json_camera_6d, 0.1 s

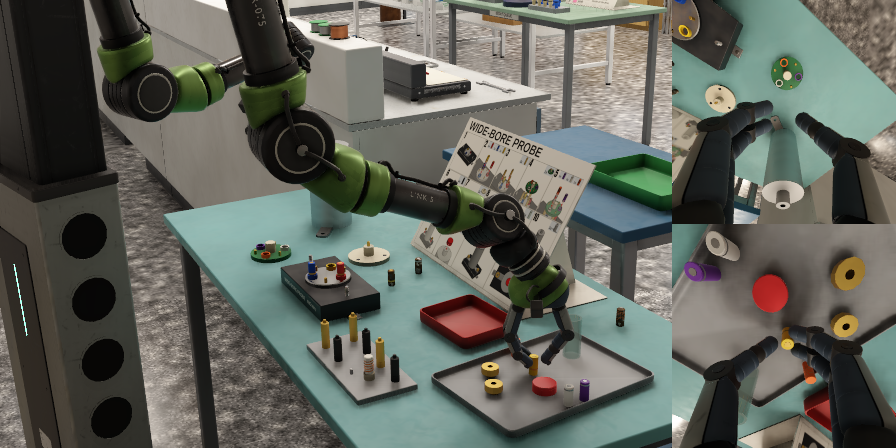R 315 205 1465, 5 94 34, -99 0 15, 12, tips 0 -15 145, 12 14 147, -12 15 147. L -136 -150 1944, 5 94 34, -80 -17 58, 25, tips 0 22 146, 12 -20 147, -12 -20 147. Base. Camera 1511, -5 -94 -34
{"right": {"position": [0.315, 0.205, 1.465], "rotation": [-0.139, 0.346, -0.928, -0.989, -0.002, 0.148], "gripper": 0.012, "thumb": [0.000, -0.015, 0.145], "index": [0.012, 0.014, 0.147], "middle": [-0.012, 0.015, 0.147]}, "left": {"position": [-0.136, -0.150, 1.944], "rotation": [-0.601, 0.303, -0.739, -0.798, -0.171, 0.579], "gripper": 0.025, "thumb": [0.000, 0.022, 0.146], "index": [0.012, -0.020, 0.147], "middle": [-0.012, -0.020, 0.147]}, "base": [0.000, 0.000, 0.000]}

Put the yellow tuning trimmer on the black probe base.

{"right": {"position": [0.314, 0.206, 1.466], "rotation": [-0.139, 0.346, -0.928, -0.989, -0.001, 0.148], "gripper": 0.005, "thumb": [0.000, -0.011, 0.145], "index": [0.012, 0.009, 0.147], "middle": [-0.012, 0.010, 0.147]}, "left": {"position": [-0.136, -0.150, 1.944], "rotation": [-0.601, 0.302, -0.740, -0.797, -0.170, 0.579], "gripper": 0.025, "thumb": [0.000, 0.022, 0.146], "index": [0.012, -0.021, 0.147], "middle": [-0.012, -0.021, 0.147]}, "base": [0.000, 0.000, 0.000]}
